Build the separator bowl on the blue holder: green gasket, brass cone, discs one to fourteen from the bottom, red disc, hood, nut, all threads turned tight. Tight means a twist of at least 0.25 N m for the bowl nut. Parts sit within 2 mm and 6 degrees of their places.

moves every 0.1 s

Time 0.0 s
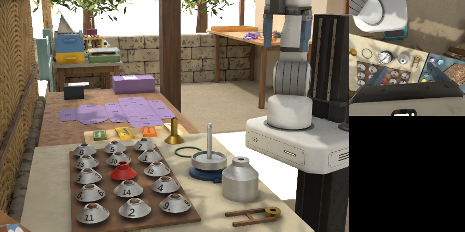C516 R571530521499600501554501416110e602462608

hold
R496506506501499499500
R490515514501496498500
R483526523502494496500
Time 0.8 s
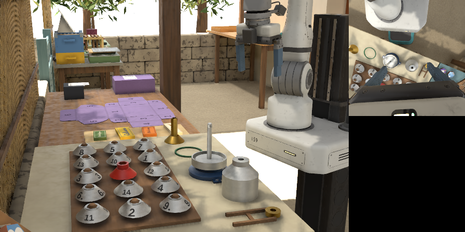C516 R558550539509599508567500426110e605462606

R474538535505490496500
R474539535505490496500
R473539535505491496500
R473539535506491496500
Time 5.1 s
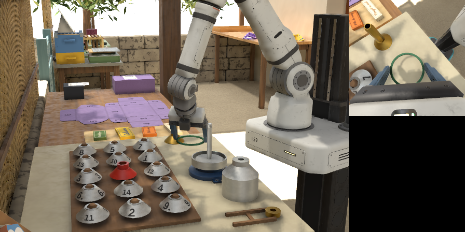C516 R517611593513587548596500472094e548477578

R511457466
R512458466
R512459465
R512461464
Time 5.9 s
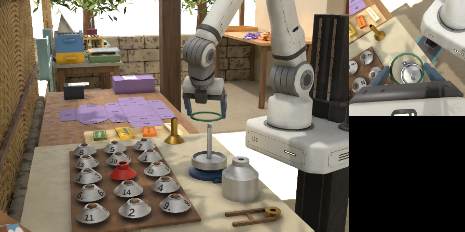C516 R527584560513586549596501473094e571468574

R506527482
R502526495
R500517499
R500508500
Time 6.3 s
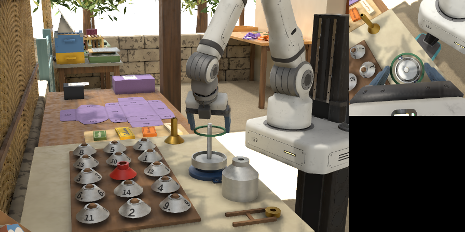C516 R529593555514586549596500472094e566471567

R500503500
R500501500
hold
hold
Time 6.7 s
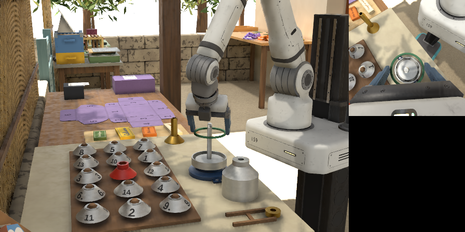C516 R529594555514586548596500472094e565472566

R500509500
R499519499501500500500
R499526499
R499528499
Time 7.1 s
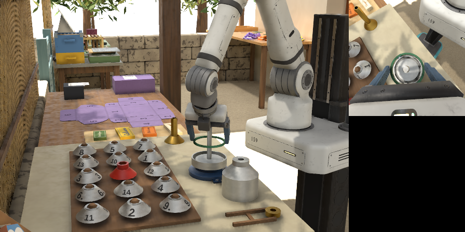C516 R528602555514586549596500472094e561475562

R501527500
R500524500
R500517500
R500510500500500500512
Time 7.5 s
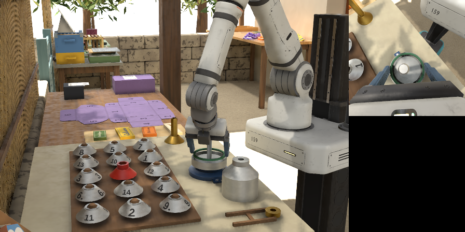C516 R528611555514586549596500473094e555480557

R500505500
R500501500
hold
hold
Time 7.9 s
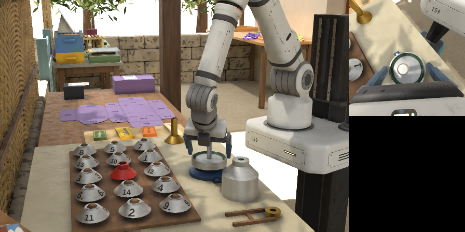C516 R528612555514586549596500473106e554481557

R500500500
hold
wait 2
R500485501500500500460
R499469503500500500460
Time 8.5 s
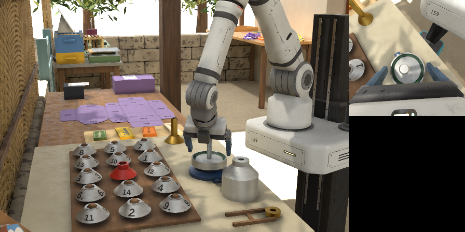C516 R528608555514586549596500472103e556479558

R499455506500500501460
R497449509500500500460
R494451517500499500461
R490460527500498500500
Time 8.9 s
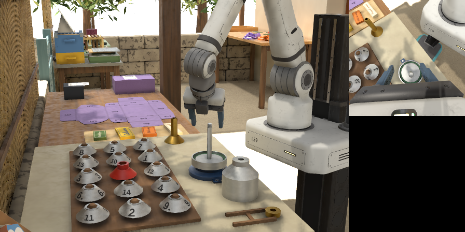C516 R526588561513586549596501473067e567470570

R486481540500497500500
R482501549500496500500
R480511553501496500500
R480512554501496500500
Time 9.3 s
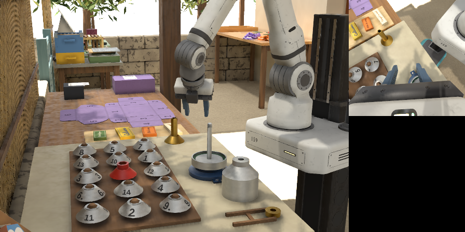C516 R519588581511586549598500478050e568467580

R481512554500496500500
R480513554500496500500
R480513553500496501500
R480513553500495501500
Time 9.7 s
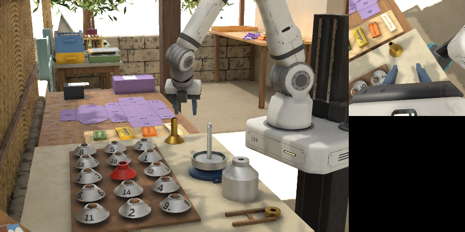C516 R511593604508587549599500483050e563468587

R481512553500495501500
R481512553501496500500
R482511547501497500500
R484511539500497501500
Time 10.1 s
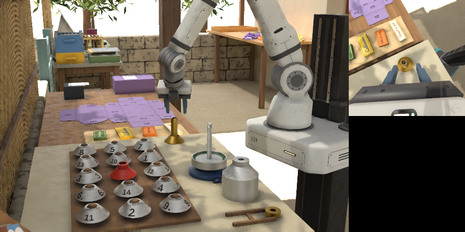C516 R504597625506587550599500489050e556471595

R491512524
R497513510
R499508501501499500500
hold
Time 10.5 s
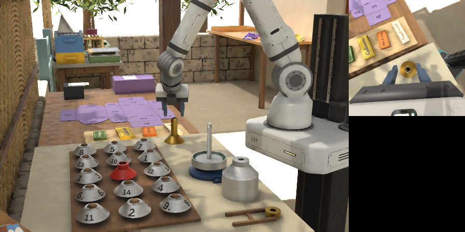C516 R502601629505587550600500490050e551473598

R500500500
hold
R500501500500501500500
R501505500500504500500
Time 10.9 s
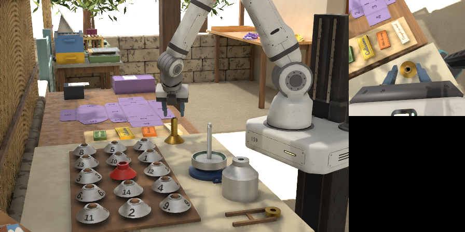C516 R502602629505586550599500489050e551473598

R502511500500507500500
R501519500500508500500
R501524500500506500500
R501521500
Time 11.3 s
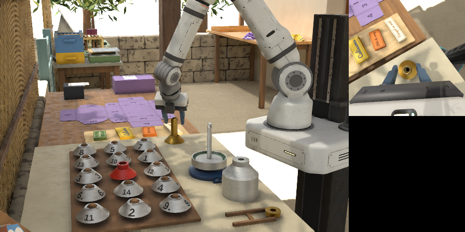C516 R503610629510586549598500480050e544477598

R501514500
R500507499
hold
R500500500
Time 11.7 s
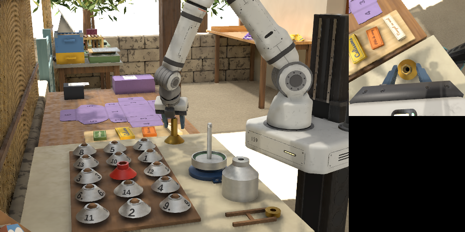C516 R503613629510586549598500480050e540480598

R501500500499501500460
hold
R500500500500500500500
hold
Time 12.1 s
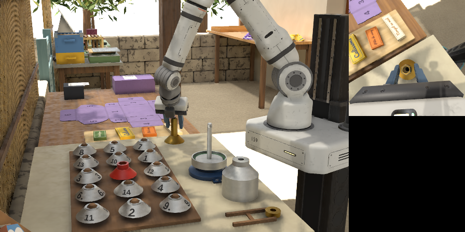C516 R503613629510587549598500480034e540480598

hold
hold
hold
hold
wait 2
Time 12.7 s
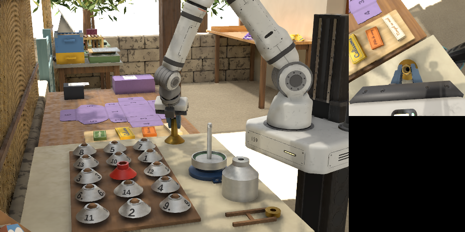C516 R503613629510587549598500480022e540480598

R501487498
R502474494
R507467480
R512468466500501500500
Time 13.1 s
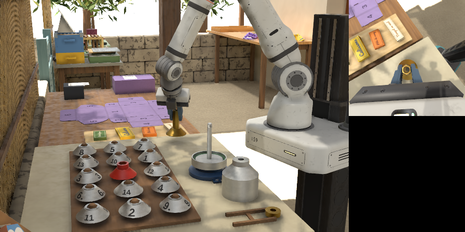C516 R505603623510587549598500479022e548475596

R515470457
R516473456500502500500
R516474456
R516475455
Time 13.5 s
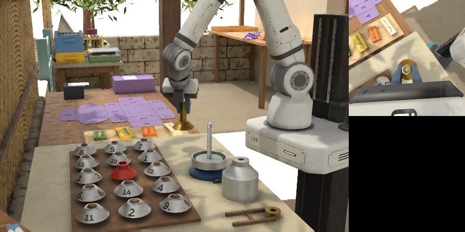C516 R511591605511587549597501478022e561469589

R516474454500502500500
R516474455
R515474455499502499500
R516475455
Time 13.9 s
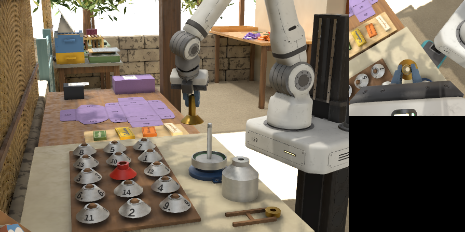C516 R518581586512587548597500475022e571466585

R516474455500502500500
R516475454
R516481453500502500500
R516488453
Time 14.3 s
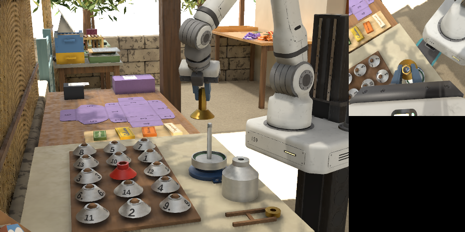C516 R525572566513587548596501473022e577465582

R514497459
R511504468500501500500
R506509482
R502511494
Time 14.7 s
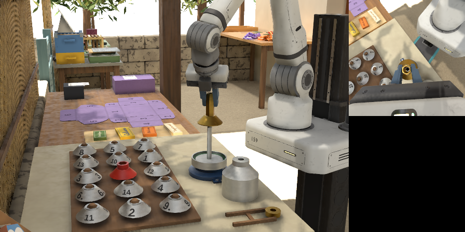C516 R528574555513587548596501473022e576466576

R500507500
hold
hold
R500506500
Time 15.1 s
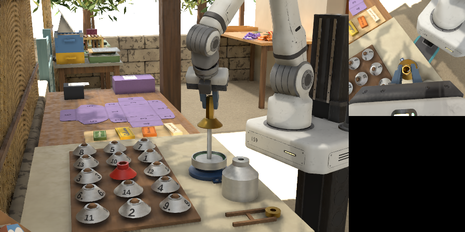C516 R528575555513587548596501472022e575466575

R500512500
R500513500
R500513500
R500518501
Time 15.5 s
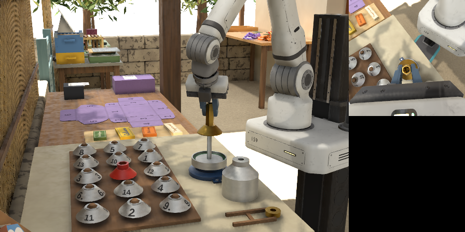C516 R528582555513587548596501473022e572468573

R500525500
R500529500
R500530500
R500529500
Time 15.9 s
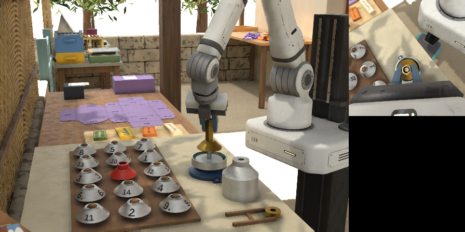C516 R528594555513587548596500473022e566471567

R500525500
R500518500
R501511500500501500520
hold
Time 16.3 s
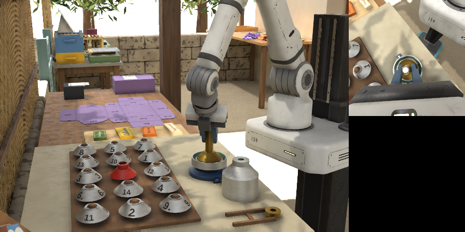C516 R528601555514587548596500472022e561475563

R500501500
hold
hold
hold
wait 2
